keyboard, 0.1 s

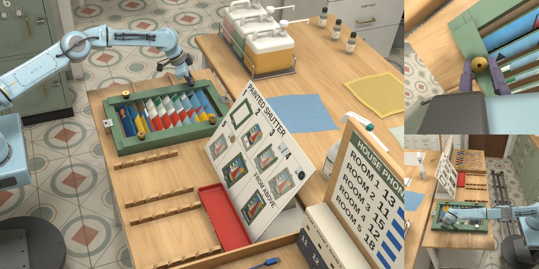R -29 1058 1503, 46 89 2, 4 0 -100, 27. Base. Camera 1968, 1 67 74, 100 -2 0

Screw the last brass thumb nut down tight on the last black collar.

> r1 x26
